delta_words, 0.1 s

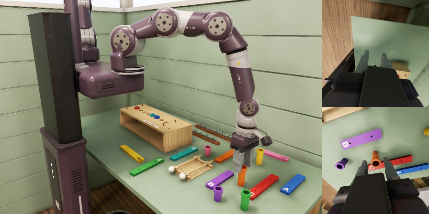R 291 458 766, 1 100 0, 81 -1 59, 48. L -463 281 1428, 0 100 0, 80 0 59, 37. Base. Camera 1298, 0 30 95, 100 0 0

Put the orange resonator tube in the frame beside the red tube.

R near 1 close 40 L right 0 tipaway 0 B500500500
